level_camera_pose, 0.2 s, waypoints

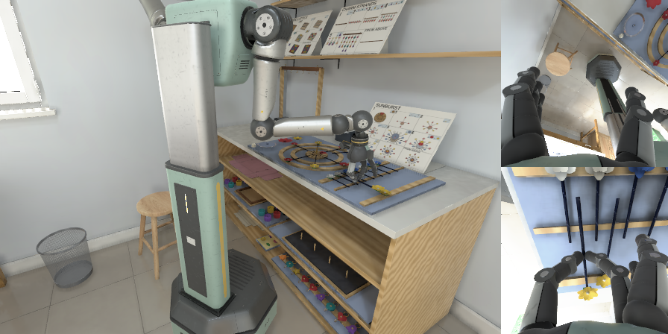R 417 446 945, 9 99 5, 85 -10 52, 0, tips 0 -11 145, 23 82 144, 0 7 147, -23 81 143. L -224 -7 1561, 0 100 0, 85 0 -53, 126, tips 0 76 145, 23 -74 147, 0 -74 147, -23 -74 147. Base. Camera 1308, -1 38 92, 100 2 0
R604611486509599505585490552000t500500500i500500500m500500500r500500500 L444498640500600500585500447126t500500500i500500500m500500500r500500500 B500500500

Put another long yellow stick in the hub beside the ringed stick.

R605610493509599505586489550000t500506498i500498501m500491496r500498501
